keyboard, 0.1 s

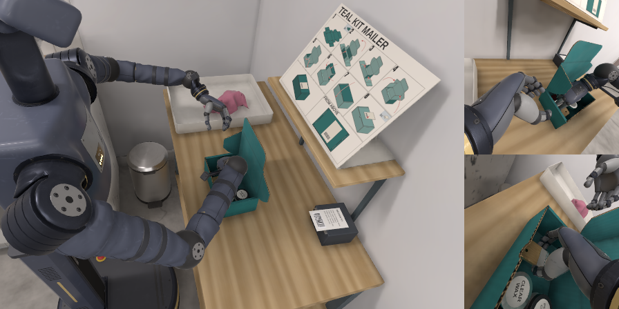R 53 901 712, 13 99 5, -32 -1 95, 44, tips 15 16 124, 24 75 125, 7 76 125, -11 43 56, -22 42 51. L 8 766 859, 6 57 -82, -100 0 -8, 43, tips 15 -18 125, 21 -76 125, 4 -76 126, -12 -77 121, -28 -78 109. Base. Camera 920, 6 73 68, 100 -9 0

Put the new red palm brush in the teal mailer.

R> thumb 1 -1 0 index 0 3 0 middle 0 3 0 L> x9 index 0 2 -1 ring 0 2 0
